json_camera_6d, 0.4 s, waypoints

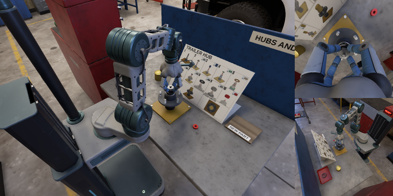R 124 -61 859, 8 71 70, -74 51 -43, 34, tips 0 -27 158, 27 0 158, 0 27 158, -26 0 158. Base. Camera 742, -8 -71 -70
{"arm": {"position": [0.124, -0.061, 0.859], "rotation": [0.664, 0.489, -0.567, -0.744, 0.511, -0.430], "gripper": 0.034, "thumb": [0.000, -0.027, 0.158], "index": [0.027, 0.000, 0.158], "middle": [0.000, 0.027, 0.158], "ring": [-0.026, 0.000, 0.158]}, "base": [0.000, 0.000, 0.000]}

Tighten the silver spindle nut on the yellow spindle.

{"arm": {"position": [0.124, -0.062, 0.859], "rotation": [0.565, 0.549, -0.616, -0.821, 0.446, -0.356], "gripper": 0.012, "thumb": [0.000, -0.011, 0.150], "index": [0.002, 0.000, 0.145], "middle": [0.000, 0.003, 0.145], "ring": [-0.002, 0.000, 0.144]}, "base": [0.000, 0.000, 0.000]}
